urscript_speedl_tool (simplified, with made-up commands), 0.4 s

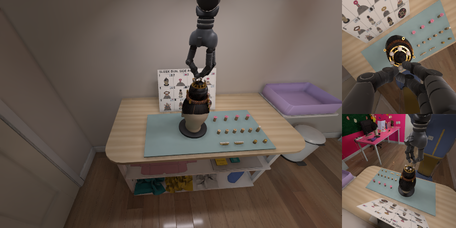R 124 267 581, 1 100 -1, 86 -1 -51, 0, tips 0 -11 176, 15 16 179, -15 2 175. Base. Camera 658, 0 66 75, 100 0 0

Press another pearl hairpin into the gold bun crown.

speedl(in_tool([-0.021, 0.000, 0.012, -0.03, 0.01, 0.00]), a=5)
rq_move(255)
set_thumb([0.000, 0.000, 0.000])
set_index([0.000, 0.000, 0.000])
set_middle([0.000, 0.000, 0.000])
set_base([0.000, 0.000, 0.000])
